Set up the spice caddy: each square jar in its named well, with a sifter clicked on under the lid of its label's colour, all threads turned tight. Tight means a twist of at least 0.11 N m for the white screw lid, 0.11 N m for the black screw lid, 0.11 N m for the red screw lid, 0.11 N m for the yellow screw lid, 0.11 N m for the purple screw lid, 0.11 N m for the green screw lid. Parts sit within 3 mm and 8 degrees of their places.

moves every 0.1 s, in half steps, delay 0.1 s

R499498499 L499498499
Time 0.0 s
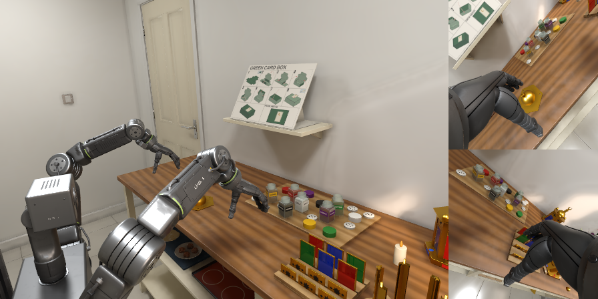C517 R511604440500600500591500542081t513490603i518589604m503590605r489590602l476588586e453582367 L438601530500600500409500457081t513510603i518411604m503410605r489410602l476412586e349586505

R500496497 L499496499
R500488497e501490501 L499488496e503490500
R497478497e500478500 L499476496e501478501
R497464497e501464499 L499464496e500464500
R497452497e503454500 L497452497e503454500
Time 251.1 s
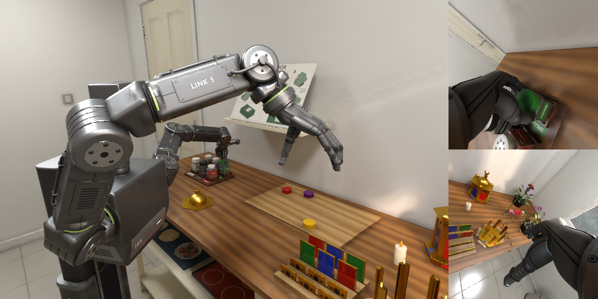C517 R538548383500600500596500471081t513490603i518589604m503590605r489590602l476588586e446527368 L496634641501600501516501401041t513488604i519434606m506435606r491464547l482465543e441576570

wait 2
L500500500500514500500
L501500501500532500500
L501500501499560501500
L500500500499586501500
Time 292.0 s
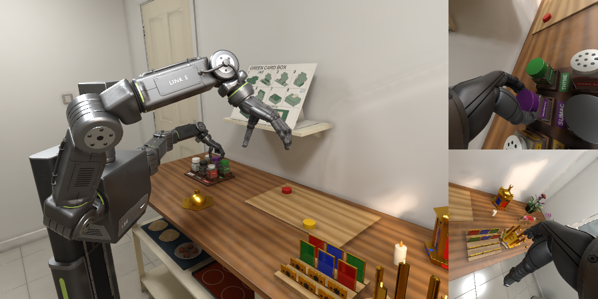C517 R523548418500600500598500478081t513490603i518589604m503590605r489590602l476588586e432527396 L484635657500600501401500511041t513489604i520436605m506435605r492466549l482466544e422590600

hold
Lm500507499r499499499
L499498499500496500500t499493500i500503500m500503500r500499500
L500498497500492500500t500499500i500499500m500500499r500501500
L499498499500474500500t500501500m500499500r500501500
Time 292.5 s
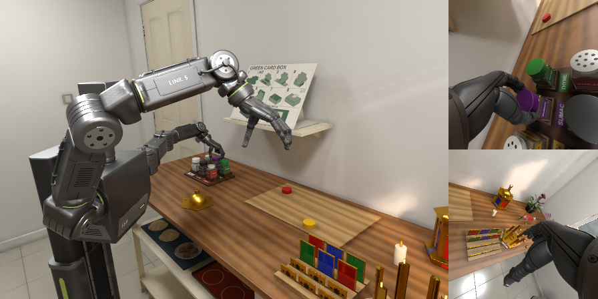C517 R523548418500600500598500478081t513490603i518589604m503590605r489590602l476588586e432527396 L485635657499600501401499511041t513489604i520436606m506435606r492465547l482465543e422590600

L499498499500448500500t500501500i500498500m500498500
L496498498500416500500t500502500i500498500m500498500
L497498497500390500500t500503500i500497500m500497500
L496496496501374499500t500504500i500494500m500495500r500500502l500500501
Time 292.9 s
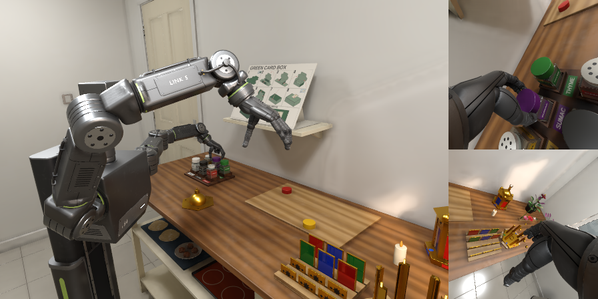C517 R523548418500600500598500478081t513490603i518589604m503590605r489590602l476588586e432527397 L485635657498600500401498486046t513491604i520433606m506433605r492466548l482465543e414588599

L500494494503368497500t500502500r500499504l501502503
L503496494502368496500r500500504l500502504
L504498496502366496500
L501498499503362497500r500500502
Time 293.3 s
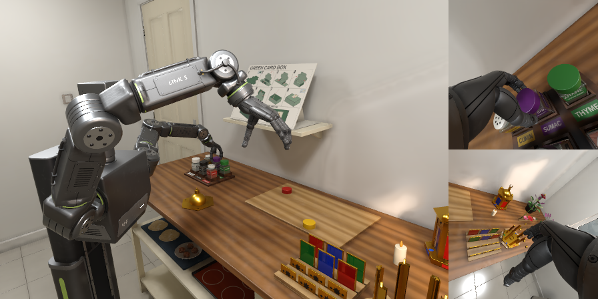C517 R523548418500600500598500478081t513490603i518589604m503590605r489590602l476588586e433527397 L484635656497600499436498423054t513494604i520428606m506428605r492466551l482467546e410574597

L499498501503360497500r500500502l500500501
L496498501504378499500l501500501
L494498500503420500500r500500502l501500501
Ll500500501
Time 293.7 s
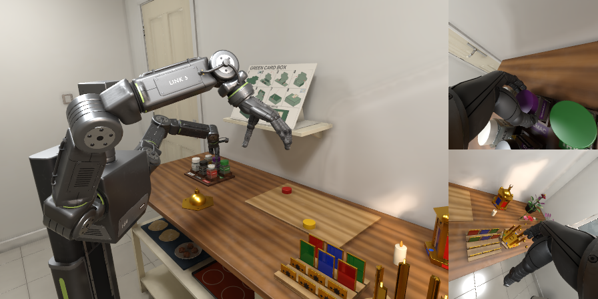C517 R523548418500600500598500478081t513490603i518589604m503590605r489590602l476588586e432527397 L485635656499600499506499400054t513494604i520428606m506428605r492466553l482467548e422572597

L494498497500486500500r500500502l500500501
Ll500500501
Ll500500501
Lt500497500i500501500m499502500
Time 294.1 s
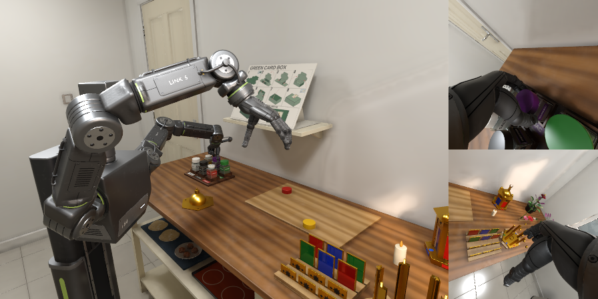C517 R523548418500600500598500478081t513490603i518589604m503590605r489590602l476588586e432527396 L485635656499600499523499403054t513494604i520428606m506428605r492466555l482467549e425574598

L499498499500504500500t500492500i500507500m499508500
L497498500500512500500t500488500i500511500m500512500
L497498500500532500500t500488500i500512500m500512500
L497498500500556500500t500501500i500507500m500501500
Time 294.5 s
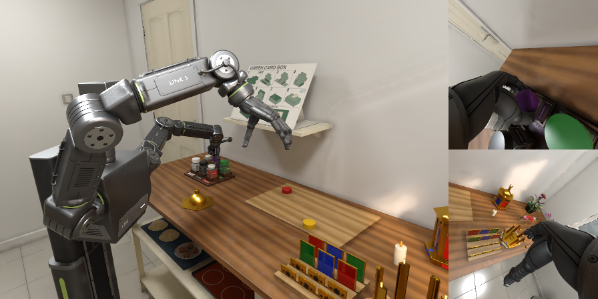C517 R523548418500600500598500478081t513490603i518589604m503590605r489590602l476588586e432527396 L485635656499600499521499402043t513489605i520433606m505434606r492466556l482467550e424574597

L499498499500586500500t500492499i499502499m500503498r500500499
L497500497499610499500t501482497i498505498m500507497r500500497l501500498
L497498497499626499500t501476495i498508498m500510497
L496498498500632497500
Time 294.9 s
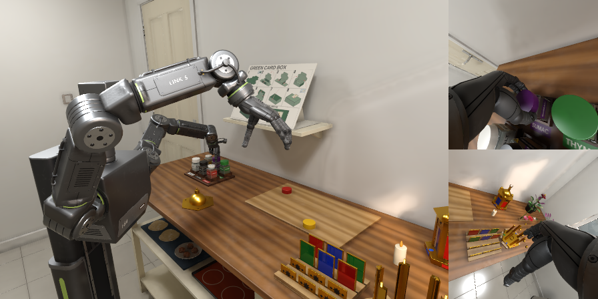C517 R523548418500600500598500478081t513490603i518589604m503590605r489590602l476588586e432527396 L485635656498600499479499402041t513489605i520435605m505435605r492466555l482467549e417570597

L497496500502614496500t501478495i499511498m500512497r500500498l500500498
L499496501502592496500r500500498
L499496501503574497500r500500498l500500498
L499498499501568499500
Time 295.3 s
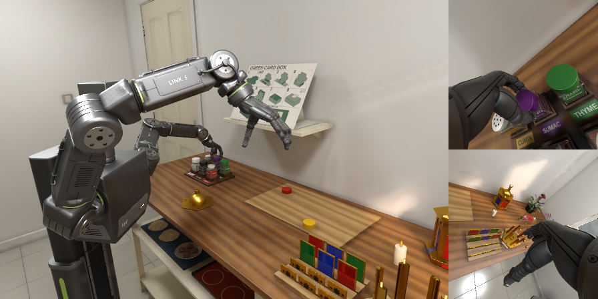C517 R523548418500600500598500478081t513490603i518589604m503590605r489590602l476588586e432527397 L485635656498600500423499436040t513488604i520435605m505435605r492466552l482467547e409576598

L500498497501566499500r500500498l501499498
L500498497499564499500
L499498499499564499500
L499496499500564500500t497478495r499499498l500499499
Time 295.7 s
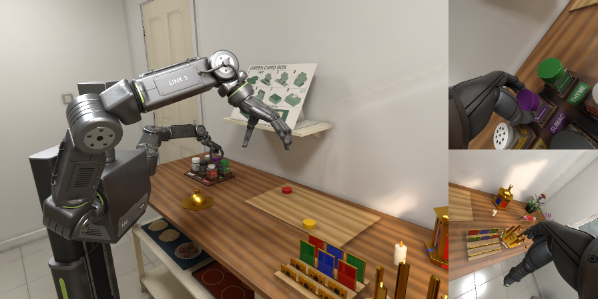C517 R523548418500600500598500478081t513490603i518589604m503590605r489590602l476588586e433527397 L484635656499600500405499469040t515488604i520435605m505435605r492466550l483466545e410584599

L499498499500564500500
L499498499501560499500
L499496499501546499500t494477495m500510497r500499499l499499499
hold
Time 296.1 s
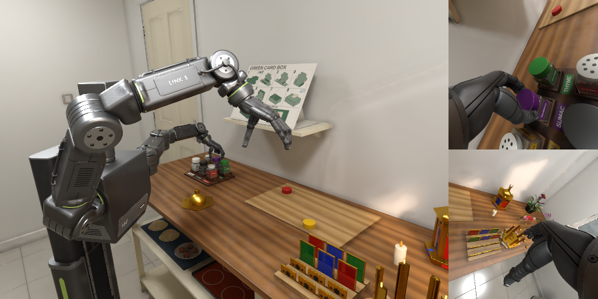C517 R523548418500600500598500478081t513490603i518589604m503590605r489590602l476588586e432527397 L484635657499600501400499504040t516488604i519435605m505436605r491465548l482465544e419589600

L497498497500498500500
L497498497t491477495i500510499m501509498r500499499
hold
Lt490477495
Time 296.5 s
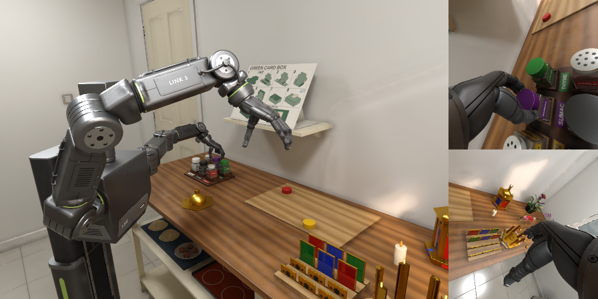C517 R523548418500600500598500478081t513490603i518589604m503590605r489590602l476588586e432527396 L484635657499600501401499510040t517488604i519435605m504437605r492464547l481465543e422589600

hold
Lt495480496i500510498m501509497
Lt496491499i500504500m501504499
L499496499t501500500i500499500m500499500
Lt500501500
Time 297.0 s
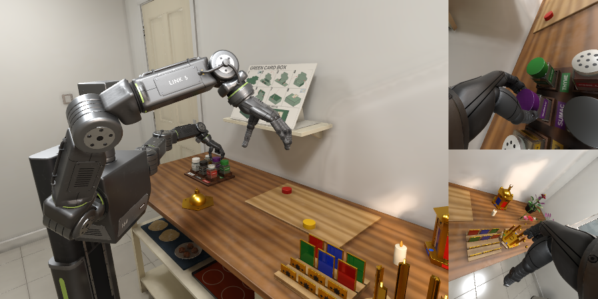C517 R523548418500600500598500478081t513490603i518589604m503590605r489590602l476588586e432527397 L485635657499600501400499509040t517489604i520435605m505436605r492464547l481465543e421589600

Lt499501500i500498500m500498500
L497482497t499501500i500498500m500498500
L497466494t499503500i500496500m500496500
L505454482500502500500t498509500i500491500m500490500r500501504l501502502
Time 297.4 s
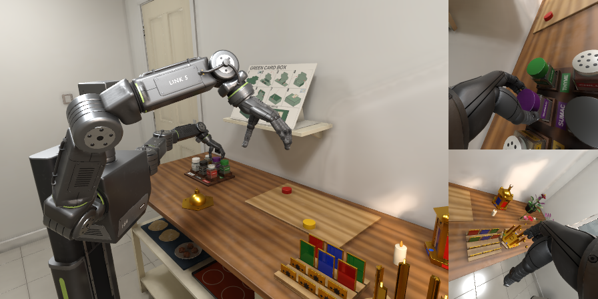C517 R523548418500600500598500478081t513490603i518589604m503590605r489590602l476588586e432527396 L485635657499600501400499509045t517491605i520433606m504434606r492464547l481465543e421589600

L515452464500504500500t496515499i500487500m500486500r500501503l501503503
L531462437500506500500t497514499i499488500m501484499r500502506l500501503
L546474412500508500500i500491499r500500503l500500502
L557484391500510500500t499503500r500500503l500500502
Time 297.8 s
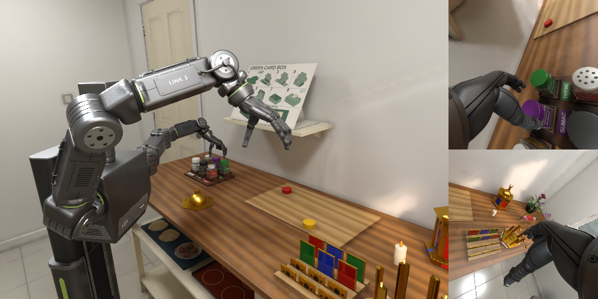C517 R523548418500600500598500478081t513490603i518589604m503590605r489590602l476588586e432527396 L487628652499600501401499511073t514504604i520419606m505419606r492465551l482467545e418587600

L563492380499510499500r500500502
L564496376499512499500i500499500
L564498376499512499500r500500502l500500501
L566502375499512499500t500499500l501500501
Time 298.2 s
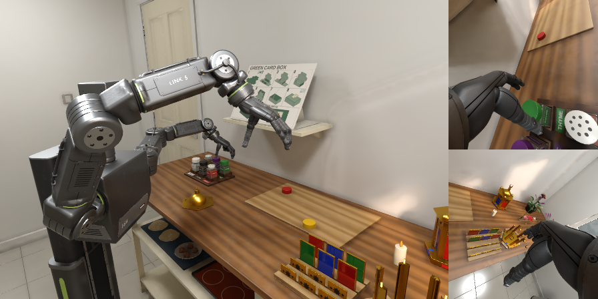C517 R523548418500600500598500478081t513490603i518589604m503590605r489590602l476588586e432527397 L498626634499600501401499516081t513508604i520415605m505414605r492466554l482467547e414585599

L566506375499510499500r500500501l501500501
L566512375499510499500l500500501
L566514377499510499500l500500502
L566516377499512499500
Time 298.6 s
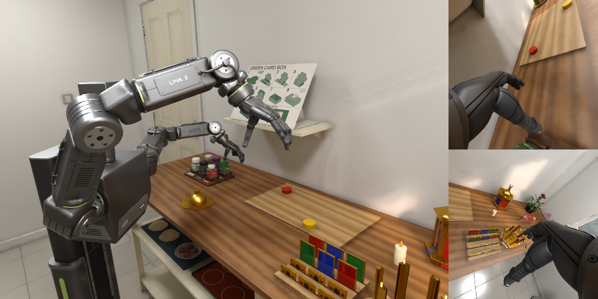C517 R523548418500600500598500478081t513490603i518589604m503590605r489590602l476588586e432527397 L509627614499600501403499522080t513507604i520415605m505414605r492466555l482467549e416584599

L564516379499512499500
L563516377499510499500
L563516377500510500500
L563516377500510500500
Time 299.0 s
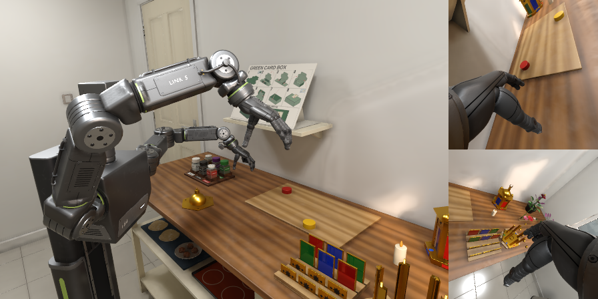C517 R523548418500600500598500478081t513490603i518589604m503590605r489590602l476588586e432527397 L521630594500600501404499529080t513507604i520415605m505414605r492466555l482467550e425586599

L566516377499512499500
L566516377499512499500
L564516379499512499500
L564516379500510500500
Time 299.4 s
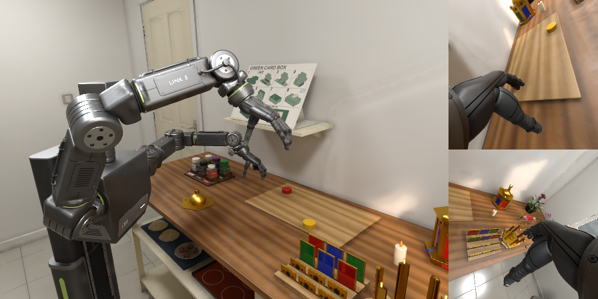C517 R523548418500600500598500478081t513490603i518589604m503590605r489590602l476588586e432527397 L532633574499600501406499535080t513507604i520415605m505414605r492466555l482467550e438589597

L563516377500510500500
L564516376500510497500
L566516377500510497500e594526445
L564516379500510497500e592522438
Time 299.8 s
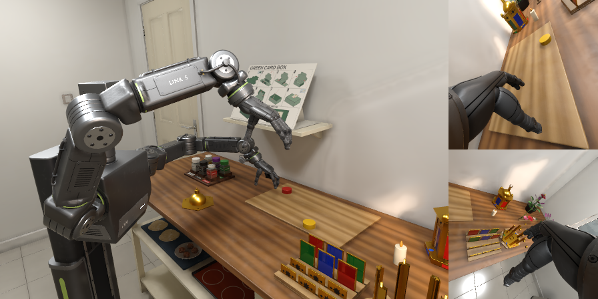C517 R523548418500600500598500478081t513490603i518589604m503590605r489590602l476588586e432527397 L544636554499600501408499540080t513507604i520415605m505414605r492466555l482467550e454595591

L564516379501510499500e593516429
L564514379501510499500
L564516379500510500500
L564516379499510499500
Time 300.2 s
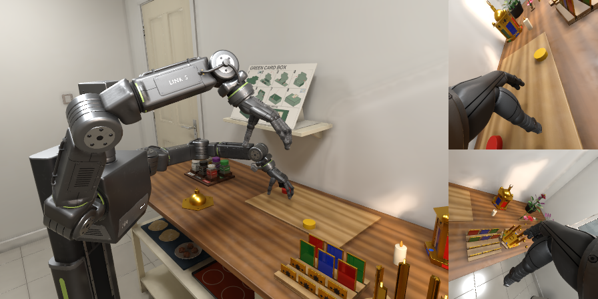C517 R523548418500600500598500478081t513490603i518589604m503590605r489590602l476588586e432527397 L555639534499600501411499546080t513507604i520415605m505414605r492466555l482467550e469598580

L564516379499512499500
L561516381500512497500
L560516386500510497500
L549518401501508499500
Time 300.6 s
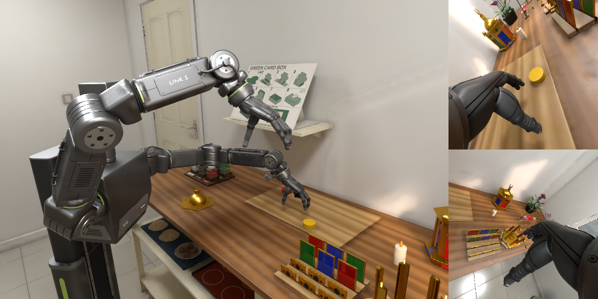C517 R523548418500600500598500478081t513490603i518589604m503590605r489590602l476588586e432527397 L567642514499600501414499551080t513507604i520415605m505414605r492466555l482467550e483601564

L539520422501506499500
L527520447
L516518468500502497500
L508512485
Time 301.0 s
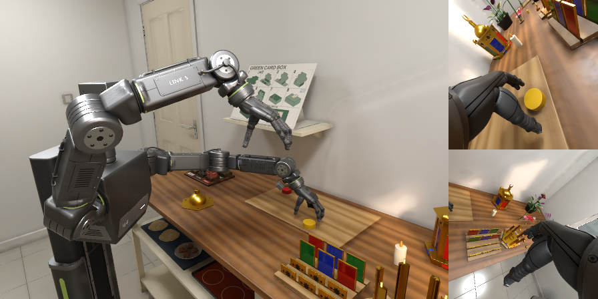C517 R523548418500600500598500478081t513490603i518589604m503590605r489590602l476588586e432527397 L574646500499600501416499555080t513507604i520415605m505414605r492466555l482467550e490602548

hold
hold
hold
hold
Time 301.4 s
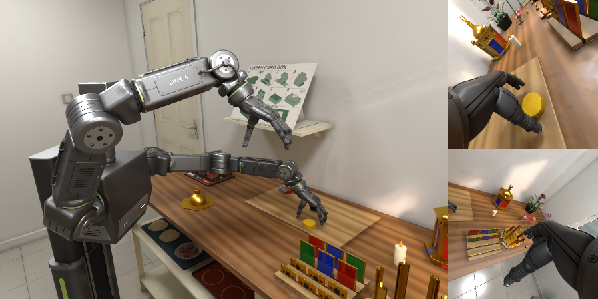C517 R523548418500600500598500478081t513490603i518589604m503590605r489590602l476588586e432527397 L576647498500600501416500555080t513507604i520415605m505414605r492466555l482467550e491603546

hold
hold
L496498501
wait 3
L496516498t500495500i500505500m500505500
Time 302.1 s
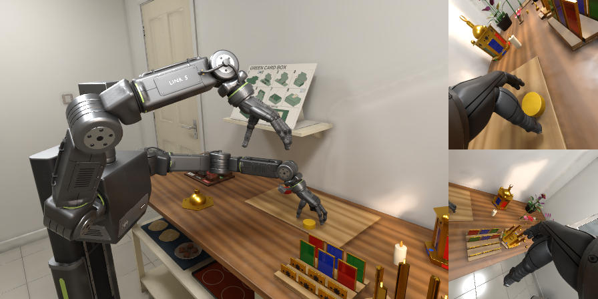C517 R523548418500600500598500478081t513490603i518589604m503590605r489590602l476588586e432527397 L576647498500600501416500555080t513507604i520415605m505414605r492466555l482467550e491603546

L494532497t500489500i500510500m500511500
L494532497t500487500i500512500m500513500
Lt500488500i500512500m500513500
Lt500487500i500512500m500512500
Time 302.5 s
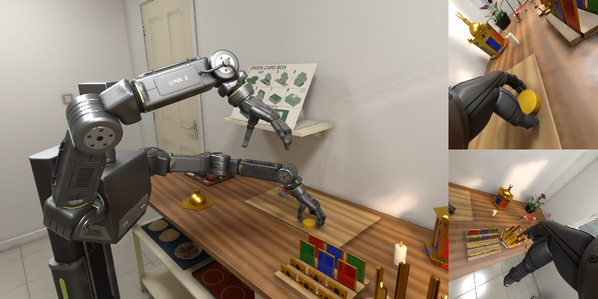C517 R523548418500600500598500478081t513490603i518589604m503590605r489590602l476588586e432527397 L575652498500600501416500555057t513495604i520426605m505426605r492466555l482467550e490605546

Lt500487500i500512500m500512500
Lt500488500i500512500m500512500
L496496501t500498500i499501500m500499500
L494484505500498500500t501492499i499501499m500500499r500500499l500500499
